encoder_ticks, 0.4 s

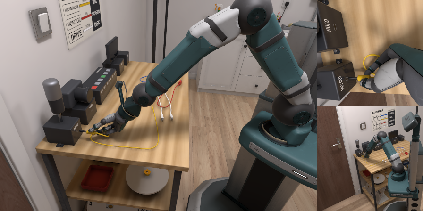R joints 46 33 107 1 148, 516 -458 42, 86 -42 -30, -41 -19 -89, 3, tips 16 33 124, 16 57 126, 7 45 65. Torso joints 480. Base. Camera 750 77 525, -60 -58 -55, -72 69 5
2566,2418,3270,2061,3732,3,16,33,124,16,57,126,7,45,65,480,0,0,2048

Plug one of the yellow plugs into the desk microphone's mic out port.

2566,2432,3249,2067,3733,1,17,41,123,17,50,124,7,45,64,480,0,0,2048
